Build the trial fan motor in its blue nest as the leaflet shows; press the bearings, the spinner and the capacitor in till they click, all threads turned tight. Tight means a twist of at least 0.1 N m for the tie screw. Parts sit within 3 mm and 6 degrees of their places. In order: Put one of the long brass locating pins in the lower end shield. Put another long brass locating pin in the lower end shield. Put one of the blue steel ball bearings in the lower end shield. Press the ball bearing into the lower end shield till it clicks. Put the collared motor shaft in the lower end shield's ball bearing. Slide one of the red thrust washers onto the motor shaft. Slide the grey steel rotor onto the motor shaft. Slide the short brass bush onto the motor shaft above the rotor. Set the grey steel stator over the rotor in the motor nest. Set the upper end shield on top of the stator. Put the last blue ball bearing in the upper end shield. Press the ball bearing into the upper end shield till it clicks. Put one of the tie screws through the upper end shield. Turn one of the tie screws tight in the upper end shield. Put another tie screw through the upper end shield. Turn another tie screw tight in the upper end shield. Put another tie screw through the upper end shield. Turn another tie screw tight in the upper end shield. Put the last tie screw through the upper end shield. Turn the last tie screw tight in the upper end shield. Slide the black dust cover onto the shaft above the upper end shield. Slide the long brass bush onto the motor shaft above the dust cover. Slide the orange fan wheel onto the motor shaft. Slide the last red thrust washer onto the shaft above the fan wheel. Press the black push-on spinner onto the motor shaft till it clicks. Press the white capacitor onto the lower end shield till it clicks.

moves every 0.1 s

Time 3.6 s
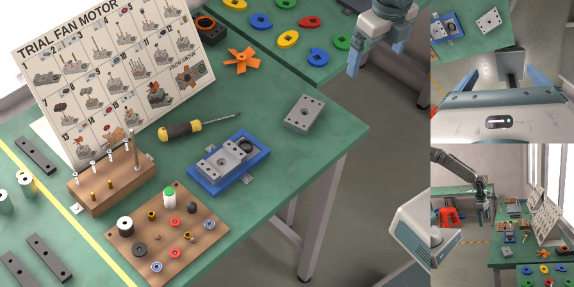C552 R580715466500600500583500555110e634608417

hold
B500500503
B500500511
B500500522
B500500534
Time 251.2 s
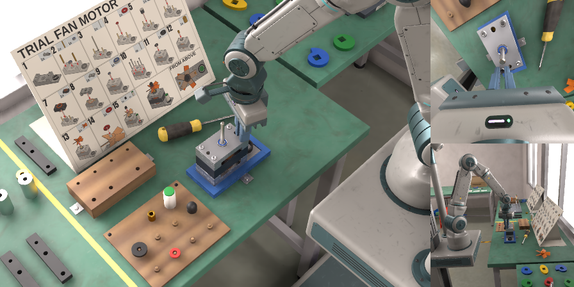C552 R515754451500600500466500594009e568630427

R500500501500520500500
R500500501500519500500
R500500501500519500500
R500500501500522500500
R500501501500535500500
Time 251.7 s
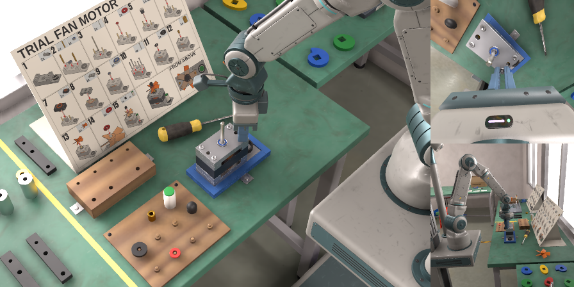C552 R515754451499600500505500600009e568630425

R500501501500550499500
R500501501500556499500e494503485
R500501501500558500500
R500501501500558500500
R500501501500558499500
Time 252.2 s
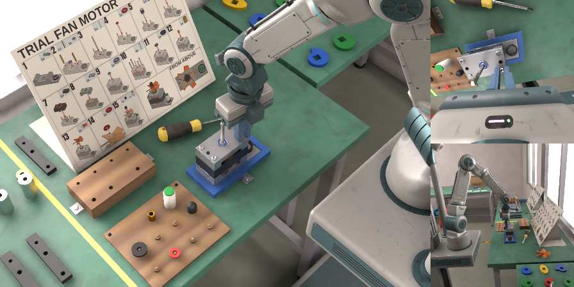C552 R515754451499600499588501548009e566631418

R500501501500558499500
R500501501501558499500e492506480
R500501501501558499500
R500501501500558499500
R501501501500558500500e491510477
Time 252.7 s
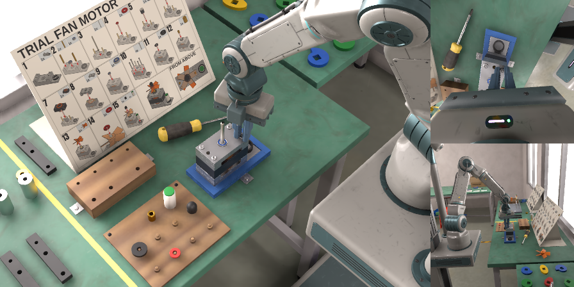C552 R515754451500600499583500444009e562634409

R501501501501558500500
R501501501501558499500
R501501501500558499500
R501501501500558499500
R501502501500558499500
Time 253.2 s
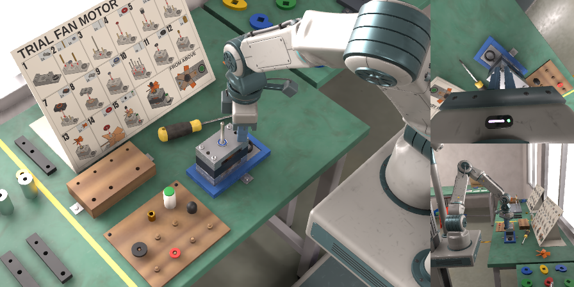C552 R515754451499600499488499401009e557641396

R501502501500558499500e484523471
R501502501500554499500
R501502501501534499500
hold
hold
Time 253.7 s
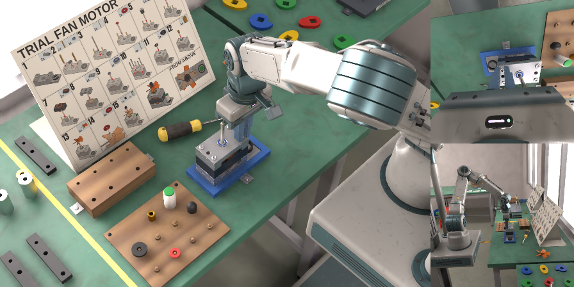C552 R515754451499600500424499434009e552649386

R501501501500500499500
hold
hold
R501501501500475500510
R501501501500451500500
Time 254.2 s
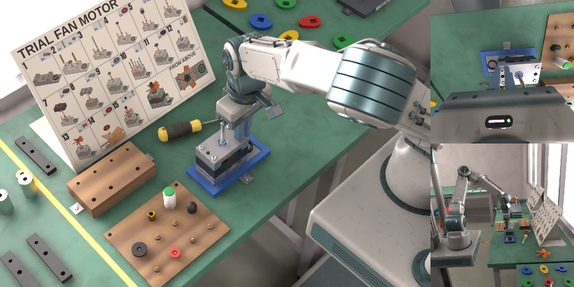C552 R515754451500600500434499425011e552647388

R501501500500442500500
R500500499500442501500
R500499500500442501500
R500499501500442501500
R500499500500442501500
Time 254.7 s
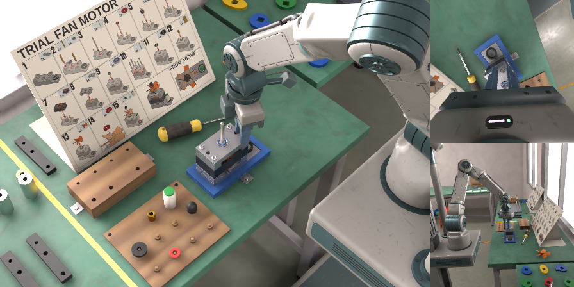C552 R515754451500600500537500407019e559637402

R500500500500443500500e509491521
R500500500500443500500
R500500500500442500500
R500499500500442501500
R500499500500443501500
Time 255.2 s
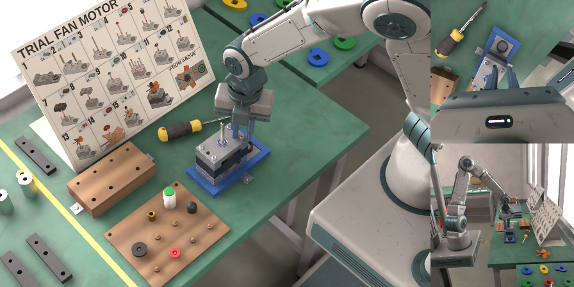C552 R515754451500600500599500490019e564633414

R500500500500443500500e504496514
R500500500500442500500
R500500500500442500500
R501500500500443500500
R500500500500443500500
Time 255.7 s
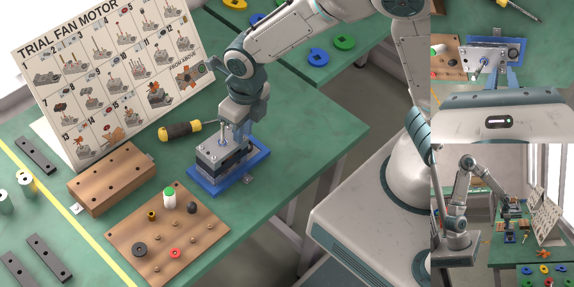C552 R515754451500600500555500583019e567631422

R500500500500442500500
R500499500500442501500e503498509
R500499500500442501500
R500500500500442500500
R500500501500443500500
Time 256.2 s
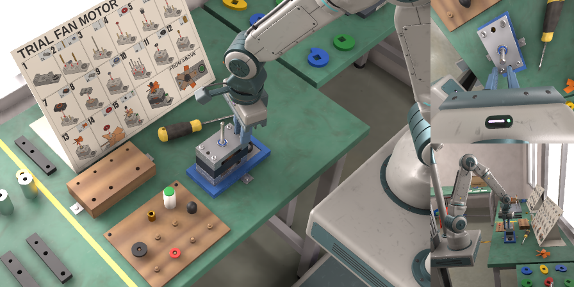C552 R515754451500600500451500587019e568630428

R500500501500443500500
R500500500500442501500
R500500500500442501500
R501500500500450500481e502500505
R500500500500491500500
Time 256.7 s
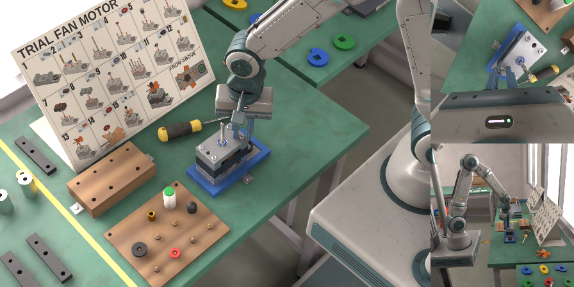C552 R515754451500600500400500502009e570629433

R500500499500534500500
R500500499500555500500
R500500500500559500500
R499500500500559500500
R499500500500558499500
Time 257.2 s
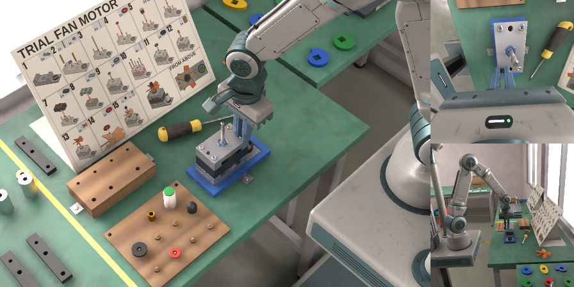C552 R515754451499600500438500579009e569630429

R499500500500558499500e495502487
R499500500500558500500
R499500501500558501500
R499500501500559500500
R499500501500559500500e494503486
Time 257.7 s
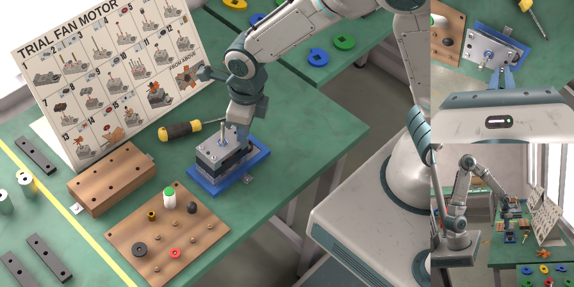C552 R516754451500600499541500591009e567630423

R499500501500558500500
R499500502500558500500
R499500502500558500500
R499500502501558499500
R500501502501559499500e492507479
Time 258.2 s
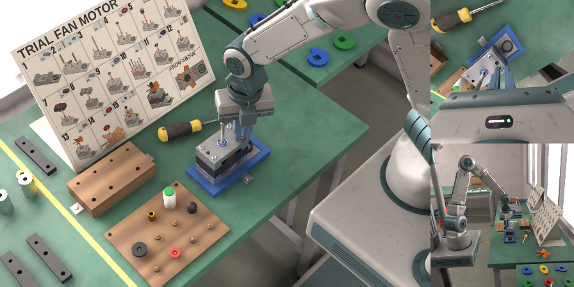C552 R515754451500600499600500505009e564632415

R500501502500559500500
R500501502500558500500
R501501502501558499500e490510476
R501501502501558499500
R501501501500558499500
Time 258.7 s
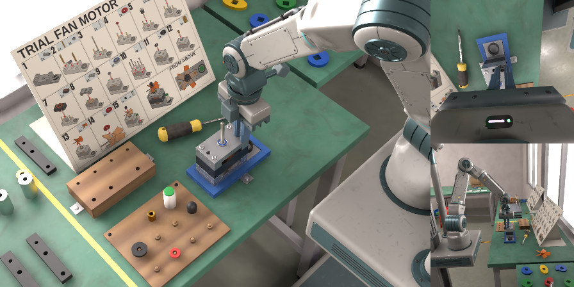C552 R515754451499600499550500414009e560636404

R502501501500558499500
R502501501500558499500e486518470
R502501501500558499500
R502501501500558498500
R502501500500555498500
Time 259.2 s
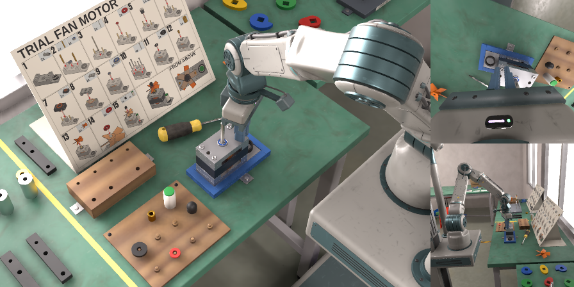C552 R515754451499600499446499416009e553645390

R501501500501534499500
R501501500501512499500
hold
hold
R501501500500475500510
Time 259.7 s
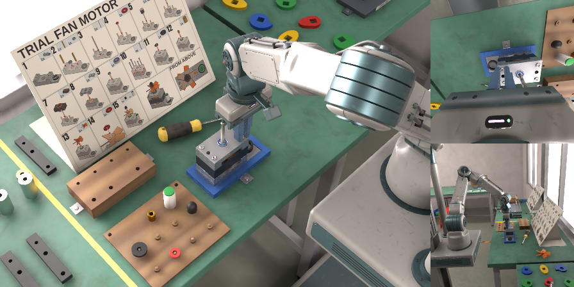C552 R515754451499600500423500436009e551649386

R501501500500451500500
R501500500499442500500
R500499500500442500500
R500499500500442501500
R500500500500442501500
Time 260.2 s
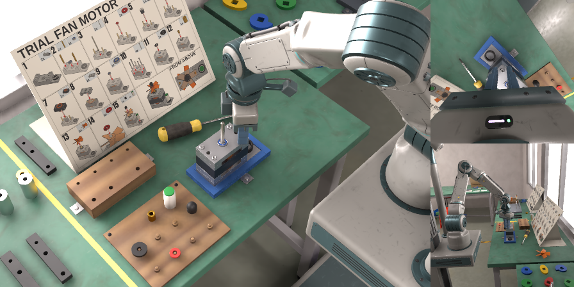C552 R515755451500600500514500401019e557639399

R500500501500442501500
R500499500500442500500e509490521
R500499500500443500500
R500500500500443501500
R500500500500442501500
